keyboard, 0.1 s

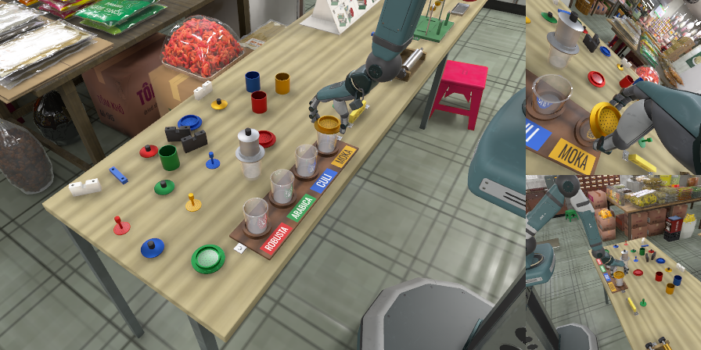R 144 673 848, -1 100 1, -76 -1 65, 69, tips 15 3 124, 24 88 125, 7 87 126. Base. Camera 775, -3 71 70, 100 5 0

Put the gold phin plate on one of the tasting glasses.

> f2 w1 x15
